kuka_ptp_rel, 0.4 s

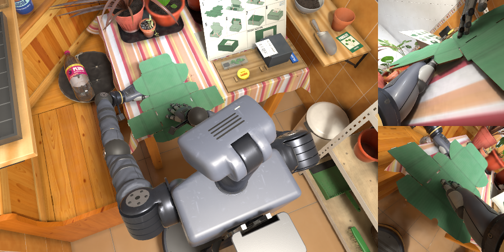R joints 24 14 -51 118 7 -99 44, 422 -16 759, -11 -2 -99, 98 19 -11, 32, tips 55 104 75, 27 144 97, 4 159 95, -17 145 97, -40 121 88. L joints 52 8 -24 24 94 -74 -101, 645 79 705, 8 -48 -88, -14 86 -48, 30, tips 56 -104 75, 27 -143 97, 4 -153 102, -17 -145 98, -39 -120 89. Torso joints 617. Base. Camera -84 161 1880, 40 -16 -90, -38 -93 0

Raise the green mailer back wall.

R: PTP_REL {A1 -0.17, A2 0.10, A3 -0.12, A4 -0.13, A5 -0.14, A6 0.34, A7 0.06}
R: GRIP(29.1)
R: SET_middle({middle_x 0.1, middle_y -3.4, middle_z 4.4})
R: SET_ring({ring_x -0.6, ring_y -2.4, ring_z 1.7})
L: PTP_REL {A1 -0.22, A2 0.12, A3 -0.03, A4 0.57, A5 -0.03, A6 0.04, A7 0.31}
L: GRIP(29.3)
